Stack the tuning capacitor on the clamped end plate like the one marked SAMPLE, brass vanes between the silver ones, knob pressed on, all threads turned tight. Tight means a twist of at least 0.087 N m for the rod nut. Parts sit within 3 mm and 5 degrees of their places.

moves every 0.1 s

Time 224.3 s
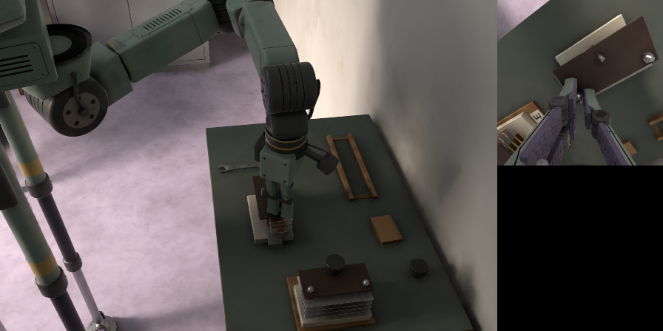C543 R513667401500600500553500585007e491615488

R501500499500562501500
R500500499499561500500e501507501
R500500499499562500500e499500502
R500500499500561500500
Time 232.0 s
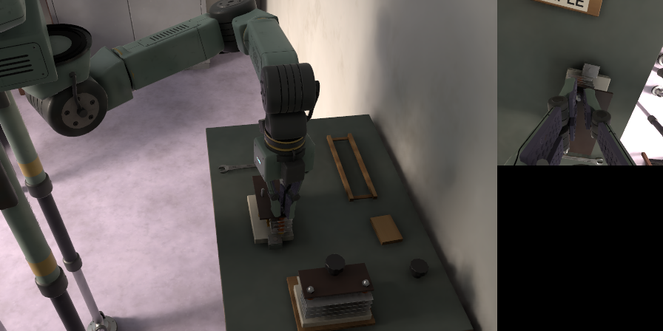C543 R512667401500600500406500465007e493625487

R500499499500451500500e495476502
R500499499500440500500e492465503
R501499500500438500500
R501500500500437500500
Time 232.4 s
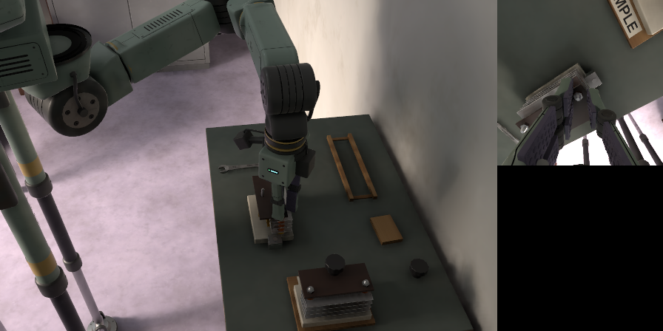C543 R513666400500600500464500407016e491615488

R501500500500439500500
R501499500500438500500e495486502
R501499501499437500500
R501500501499438500500
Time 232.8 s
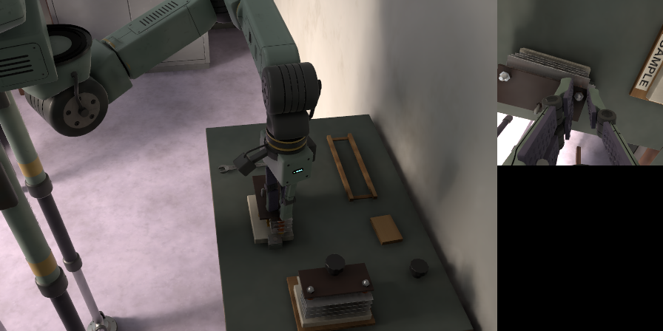C543 R513666401500600500549500413016e489608488

R501500500500439500500
R500500500500439500500e495485498
R500500501500438500500e498495500
R500500501500438500500e501506503
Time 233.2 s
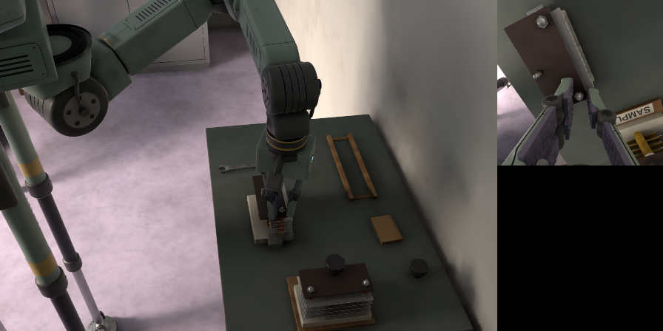C543 R513666401500600500598500480016e487603487

R500500501500438500500
R500500501500438500500e501504501
R500500501500438500500
R500500500500439500500e501504501
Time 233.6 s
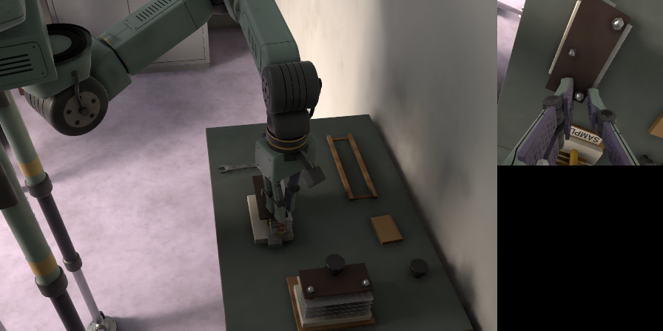C543 R513667401500600500579500562016e487604488

R500500501500437500500e499500500
R499500500500437500500e500502501
R499500500500439500500e500500500
R499500499500439500500e499496499
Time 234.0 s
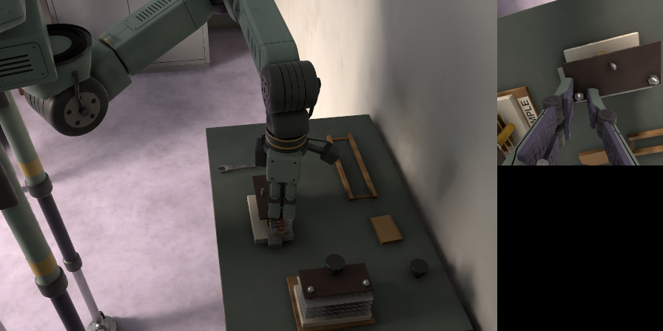C543 R513666401500600500502500600016e487604488

R499500500500439500500e501502499
R499500500500438500500
R499500500500442500484e502504499
R500500500500464500500e503509500
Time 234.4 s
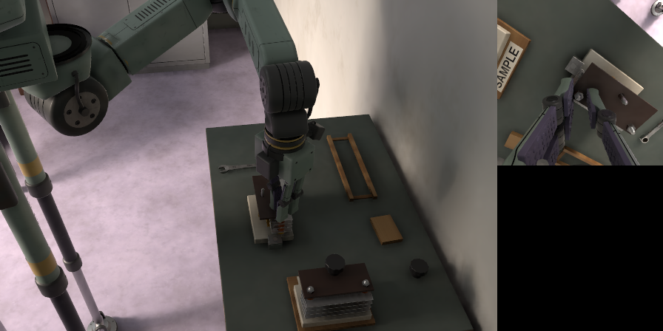C543 R512666401500600500428500569014e487603488

R500501500500491500500
R500501501500523500500
R500501500500547500500
R500501500500559500500
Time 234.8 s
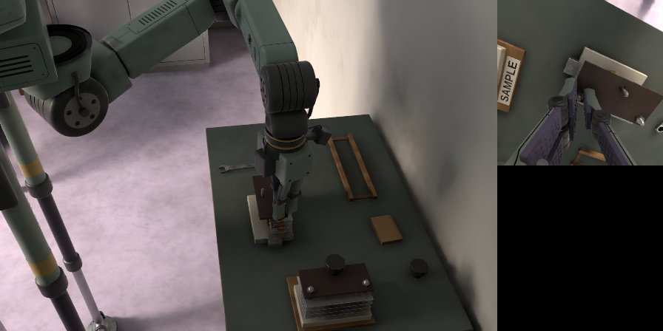C543 R513666401500600500459500591007e488608489

R501501500500562500500e507522500
R501501500500562500500
R501501500500562500500
R501501500500561500500
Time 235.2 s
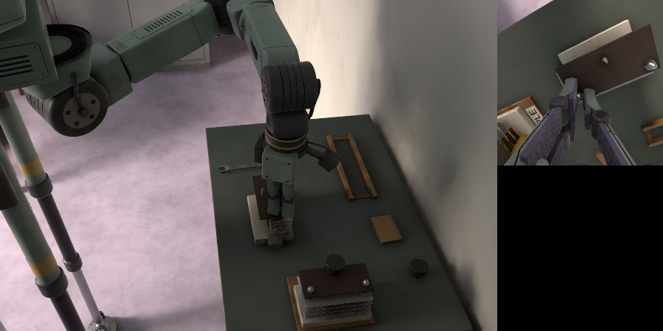C543 R513667401500600500544500590006e491616488

R501501499500563500500
R501501499500561500500e501501499
R500501499500561500500
R500501499500561500500
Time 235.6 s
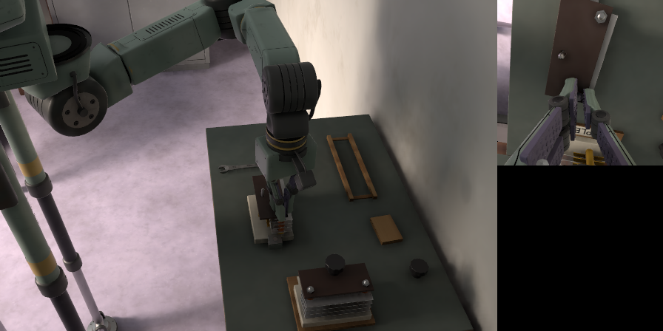C543 R513667401500600500597500524006e491618488

R500501499500562500500e500498499
R500501499500561500500
R500501499500562500500
R500501499500562500500e500499500
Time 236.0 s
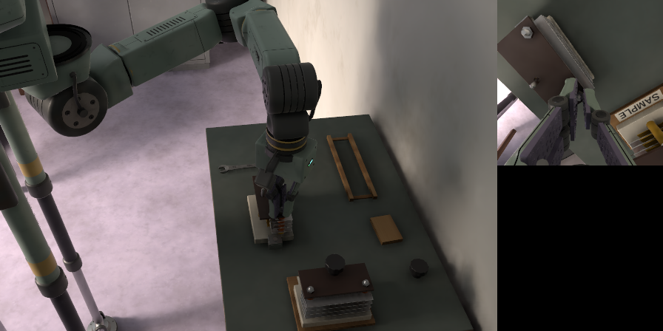C543 R513667401500600500581500442006e492620488

R499501499500562500500e499494500
R499501499500562500500
R499500500500561500500e501502498
R499500500500561500500e499496500
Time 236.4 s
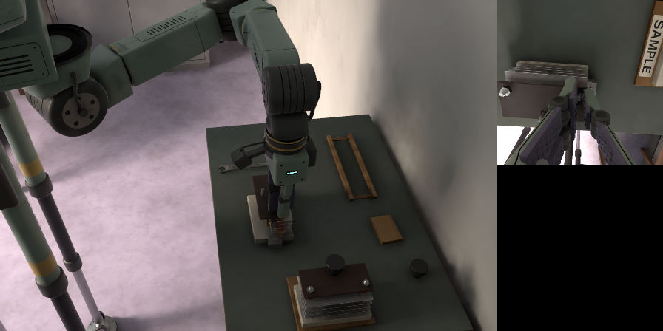C543 R513667401500600500508500400006e492619487

R499501500500562500500
R499500500500563500500
R499500500500560500500e499498501
R500500500500495500500e500500500
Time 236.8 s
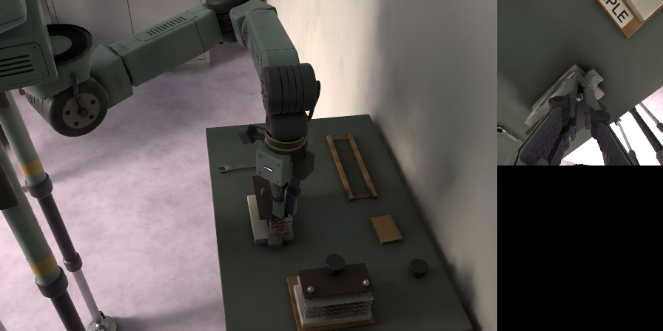C543 R513667401500600500434500424006e492620488

Re500501501
hold
hold
hold
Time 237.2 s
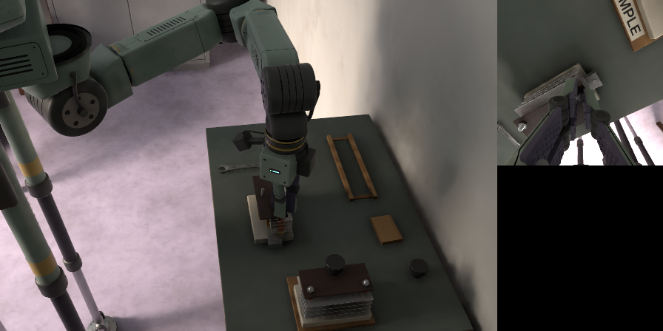C543 R513667401500600500459500409006e492620488

R500500500500515500500
R500500499500528500500e498490500
R500500499500524500500
hold
